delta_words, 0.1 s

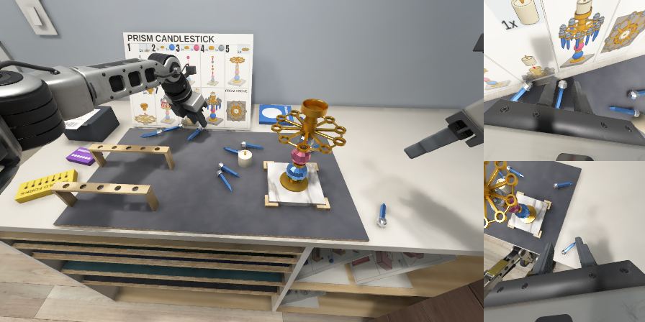R 317 222 268, -20 90 37, 88 0 47, 42. L -142 361 563, 20 92 33, 85 0 -52, 30. Base. Head 3 44. Camera 412, 0 69 72, 100 0 0

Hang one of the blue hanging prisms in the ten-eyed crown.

R right 0 L right 0 tipaway 0
